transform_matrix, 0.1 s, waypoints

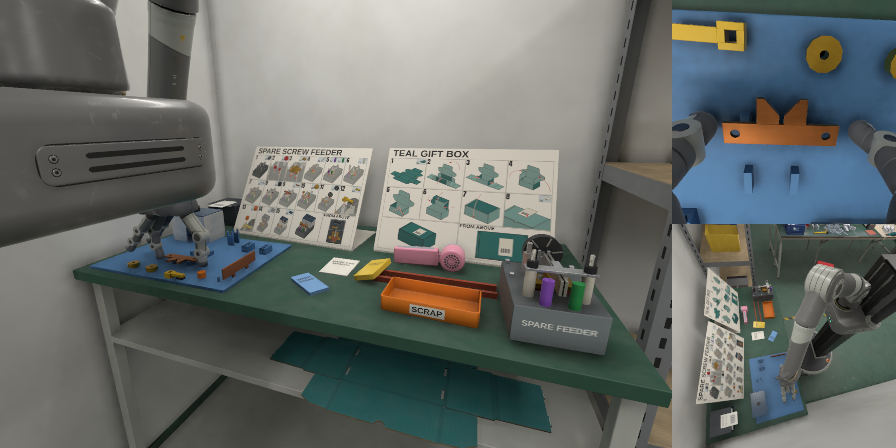R 465 358 832, 0 2 -100, -6 100 2, 110, tips 0 -68 176, 30 125 157, 0 65 178, -30 125 157. Base. Camera -99 -325 1130, 87 40 -27, 42 -91 -1
matrix: -0.998 -0.056 -0.004 0.465 -0.057 0.998 0.017 0.358 0.003 0.017 -1.000 0.832; gripper: 0.110; thumb: 0.000 -0.068 0.176; index: 0.030 0.125 0.157; middle: 0.000 0.065 0.178; ring: -0.030 0.125 0.157
base: 0.000 0.000 0.000

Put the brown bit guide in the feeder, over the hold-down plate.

matrix: -0.998 -0.066 -0.004 0.465 -0.066 0.998 0.012 0.358 0.004 0.012 -1.000 0.833; gripper: 0.109; thumb: 0.000 -0.066 0.176; index: 0.030 0.123 0.158; middle: 0.000 0.063 0.178
